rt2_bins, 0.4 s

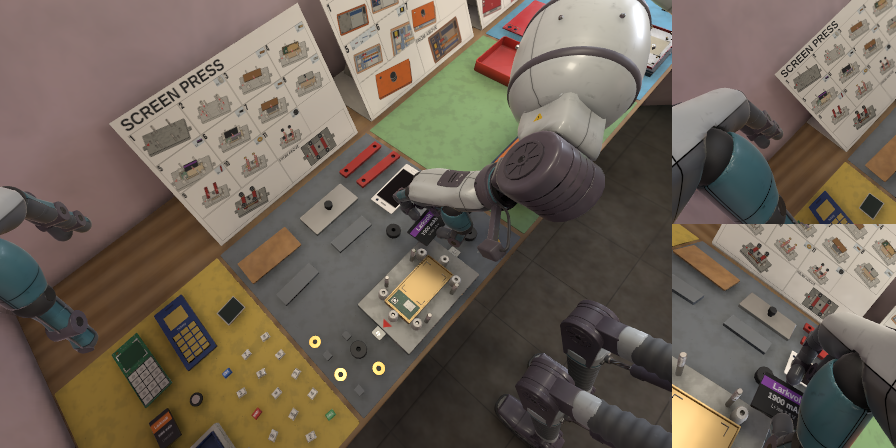R 534 156 77, -1 0 -100, 100 7 -1, 22, tips 25 29 133, 25 87 135, 9 55 79. L 704 583 326, 0 0 -100, -95 30 0, 119, tips 21 14 152, 30 -130 154, 6 -130 154. Camera 395 442 648, 41 -26 -88, -68 -72 -10

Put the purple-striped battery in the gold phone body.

0 92 173 123 129 127 118 241 128 128 128 128 128 128 128 128 128 128 128 128 128 128 128 0 128 128 128 128 128 128 128 128 128
